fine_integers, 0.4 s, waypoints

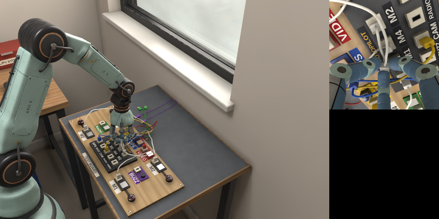R 374 -61 66, -8 3 -100, -21 98 5, 12, tips 0 -13 147, 12 9 148, -12 6 147. Base. Camera -279 -744 934, 64 46 -61, 58 -81 0
37370,-6135,6644,3228,-30516,-593,1187,0,-1314,14675,1187,895,14756,-1220,647,14706,0,0,0

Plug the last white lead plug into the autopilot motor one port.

37033,-6047,6626,4592,-30254,-73,0,0,-474,14322,142,22,14158,-176,97,14146,-4,1,0
